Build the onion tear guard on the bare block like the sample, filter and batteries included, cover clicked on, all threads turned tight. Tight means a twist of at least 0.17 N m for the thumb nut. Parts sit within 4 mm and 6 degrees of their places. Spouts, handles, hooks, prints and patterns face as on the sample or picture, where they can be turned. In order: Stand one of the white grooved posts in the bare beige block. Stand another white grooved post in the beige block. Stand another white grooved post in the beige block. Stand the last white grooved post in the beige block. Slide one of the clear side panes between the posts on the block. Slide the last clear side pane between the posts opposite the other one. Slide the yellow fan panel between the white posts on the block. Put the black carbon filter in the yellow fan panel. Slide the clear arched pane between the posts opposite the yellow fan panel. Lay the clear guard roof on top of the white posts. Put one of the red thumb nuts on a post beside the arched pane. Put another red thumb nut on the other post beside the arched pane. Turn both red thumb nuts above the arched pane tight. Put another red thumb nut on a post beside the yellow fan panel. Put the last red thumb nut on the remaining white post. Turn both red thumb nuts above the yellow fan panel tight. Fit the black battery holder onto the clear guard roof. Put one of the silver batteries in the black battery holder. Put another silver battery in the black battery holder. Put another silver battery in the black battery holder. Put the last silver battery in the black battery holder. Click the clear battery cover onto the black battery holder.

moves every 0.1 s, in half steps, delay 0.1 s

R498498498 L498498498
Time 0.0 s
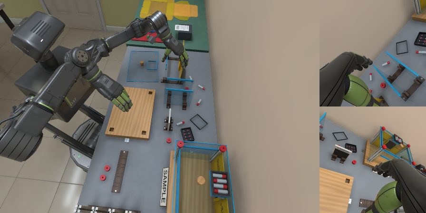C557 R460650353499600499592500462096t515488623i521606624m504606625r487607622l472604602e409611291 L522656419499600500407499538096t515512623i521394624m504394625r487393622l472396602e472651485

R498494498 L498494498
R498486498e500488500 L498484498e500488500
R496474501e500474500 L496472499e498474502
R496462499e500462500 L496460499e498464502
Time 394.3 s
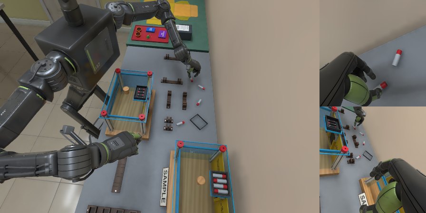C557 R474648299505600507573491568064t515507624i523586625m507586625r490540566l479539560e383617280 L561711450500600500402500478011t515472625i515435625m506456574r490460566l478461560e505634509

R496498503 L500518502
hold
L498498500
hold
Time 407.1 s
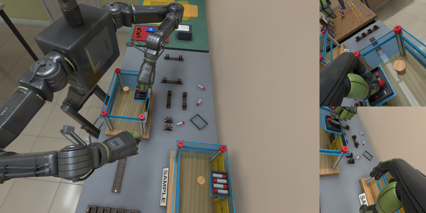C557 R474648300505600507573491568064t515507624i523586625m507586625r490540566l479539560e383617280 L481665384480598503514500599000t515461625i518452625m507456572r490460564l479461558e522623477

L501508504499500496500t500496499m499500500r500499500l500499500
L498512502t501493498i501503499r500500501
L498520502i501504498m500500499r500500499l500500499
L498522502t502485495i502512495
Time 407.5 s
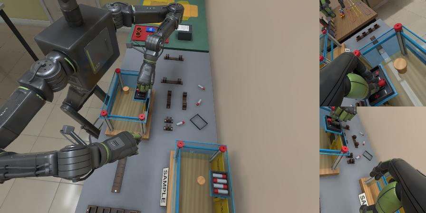C557 R474648300506600507573491568064t515507624i523586625m507586625r490540566l479539560e383617280 L481667384482598503514500599000t514460625i517449625m506456571r490459563l479460557e522623477

L499520504t501492498i501505498
L499522504t501495499i500499500m500500501r500500501l501500501
Lt503471488i504524488m500500499r500499499l501500499
Lt502476492i503518492m500500497r500499498l500499498
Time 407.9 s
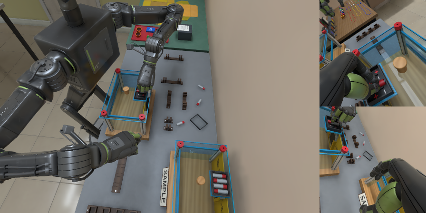C557 R474648300506600507573491568064t515507624i523586625m507586625r490540566l479539560e383617280 L481669384483598502514501599000t515461625i518451625m506456570r490459562l479460556e522625477

Lt502482495i502512495
Lt501488497i501507497m500500499
L501520504t501492498i500506498
L497502505t499498499i498503499
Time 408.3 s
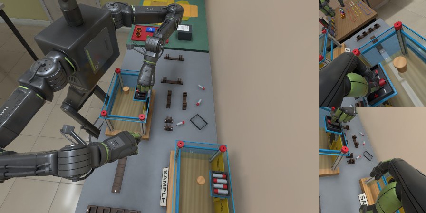C557 R474648300506600507573491568064t515507624i523586625m507586625r490540566l479539560e383617280 L481669384483598502514500599000t515459625i518449626m506456568r490459560l478459554e522624477

L501482504t499502500i499501500
L511472508500502498500t500505500i500498501m500500501r500500501l500500501
L525472519497506496500t501514499i498485500m500500503r500501503l500500502
L547492534497508494500t501510499m500500505r500502503
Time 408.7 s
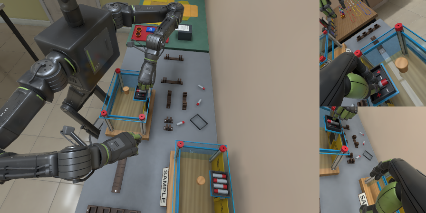C557 R474648299505600507573491568064t515507624i523586625m507586625r490540566l479539560e383618280 L482666384483598503515499599000t514462626i517449626m506456568r490459560l478459554e522623478

L567514547497510490500i499489499r500501503l500500502
L578530552494514489500r500500502
L582538553494514489500i500499500m500500502r500500502l500500502
L582542551494514489500r500500502
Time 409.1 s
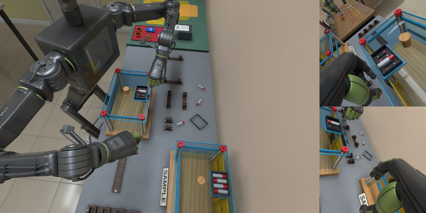C557 R474648300506600507573491568064t515507624i523586625m507586625r490540566l479539560e383617280 L498669394490599501524502597011t515472624i515435625m506456573r490460564l478460557e518624490

L582544551496514488500l501501502
L582544551496514488500
L582546551496512488500e480510531
L580546551494512489500e485510520
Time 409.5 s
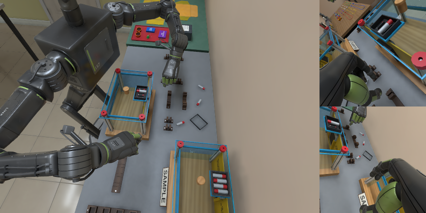C557 R474648300506600507573491568064t515507624i523586625m507586625r490540566l479539560e383617280 L516679405498600498533503594012t515472625i515434625m506456574r490460566l479460559e512629500

L580544551494514489500e490512512
L582544551496514488500
L580544551496514488500
L580546551496514488500
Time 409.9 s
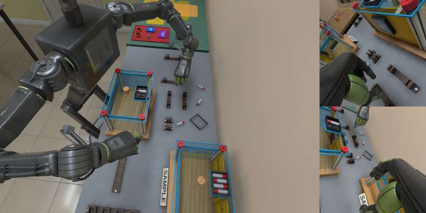C557 R474648300506600507573491568064t515507624i523586625m507586625r490540566l479539560e383617280 L534689415505600494542503591012t515472625i515434625m507456574r490460566l479460559e509631503

L582544551494514487500
L580544549494514487500
L580546551496512488500
L578548550496512488500
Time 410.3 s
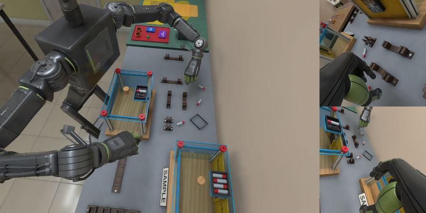C557 R475648300505600507573491568064t515507624i523586625m507586625r490540566l479539560e383617280 L552699426512599489551503586012t515472625i515434625m506456574r490460566l479460559e509636502

L577550548496512488500e518520459
L571554544496512488500
L560552538497510490500
L538544525499506492500
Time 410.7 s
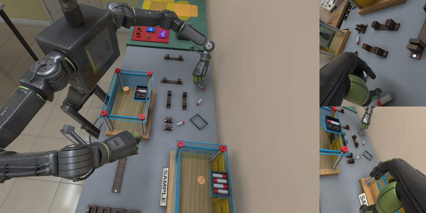C557 R475648300505600507573492568064t515507624i523586625m507586625r490540566l479539560e383617280 L568710436518597485559502581012t515472625i515434625m506456574r490460566l479460559e513641493

L518532514
L507516507
hold
L498498500500502498500
